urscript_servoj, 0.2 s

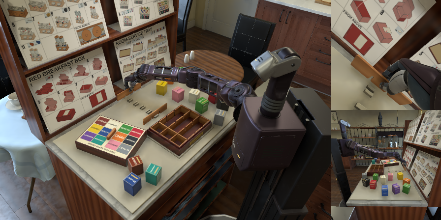R joints 53 64 -50 48 50 -46 36, 530 -625 92, 8 -9 -99, 70 -70 12, 0, tips 12 32 104, 20 45 105, 5 45 105, -8 34 50, -18 33 45. Torso joints 739. Base. Camera 447 640 994, -7 -77 -64, -100 7 3
servoj([0.9287, 1.1183, -0.8744, 0.8428, 0.8775, -0.7959, 0.6226])
rq_move(254)
set_thumb([0.012, 0.032, 0.104])
set_index([0.020, 0.045, 0.105])
set_middle([0.005, 0.045, 0.105])
set_ring([-0.008, 0.034, 0.050])
set_little([-0.018, 0.033, 0.045])
set_torso([0.739])
set_base([0.000, 0.000, 0.0000])

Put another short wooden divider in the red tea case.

servoj([0.9710, 1.1474, -0.8597, 0.8878, 0.8819, -0.8658, 0.6047])
rq_move(255)
set_thumb([0.014, 0.045, 0.099])
set_index([0.019, 0.038, 0.102])
set_middle([0.005, 0.039, 0.102])
set_ring([-0.008, 0.034, 0.049])
set_little([-0.018, 0.034, 0.044])
set_base([0.000, 0.000, -0.0001])
